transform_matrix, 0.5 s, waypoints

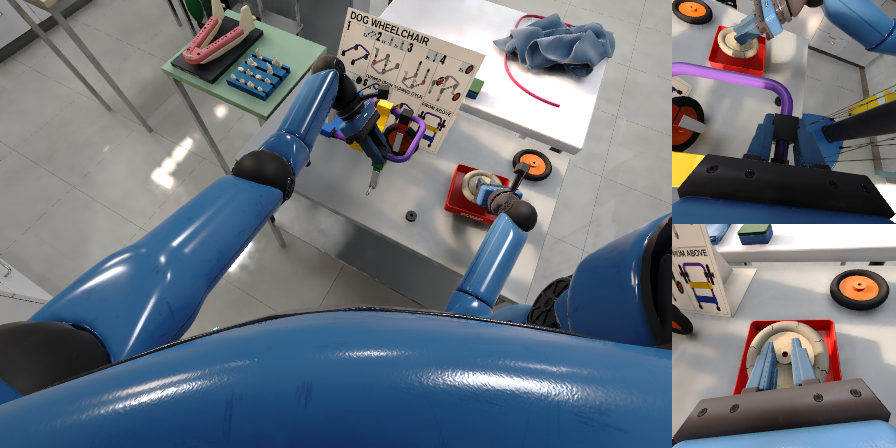R 506 -473 78, 75 -20 -63, -26 -96 0, 23. L 549 -162 198, -48 -54 -69, -82 56 14, 30. Base. Camera 91 -6 821, 41 -4 -91, -9 -100 0
right matrix: 0.612 -0.263 0.746 0.506 -0.166 -0.965 -0.204 -0.473 0.773 0.001 -0.634 0.078; gripper: 0.023
left matrix: -0.307 -0.819 -0.484 0.549 -0.634 0.556 -0.538 -0.162 0.710 0.142 -0.690 0.198; gripper: 0.030
base: 0.000 0.000 0.000

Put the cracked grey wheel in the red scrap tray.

right matrix: 0.600 -0.263 0.755 0.502 -0.166 -0.965 -0.204 -0.472 0.782 -0.002 -0.623 0.042; gripper: 0.046
left matrix: -0.312 -0.819 -0.481 0.549 -0.635 0.556 -0.536 -0.162 0.706 0.138 -0.694 0.199; gripper: 0.000
